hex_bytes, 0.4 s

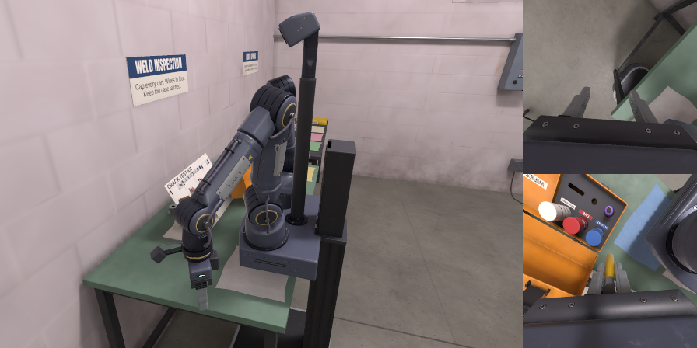R 11 522 1347, -1 100 0, 37 0 -93, 15. L -137 566 547, 0 100 0, -29 0 96, 66. Base. Camera 804, 1 40 92, 100 -2 0

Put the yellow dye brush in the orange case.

A577799387F880FA44E277FE8047FE80080080065F800800800
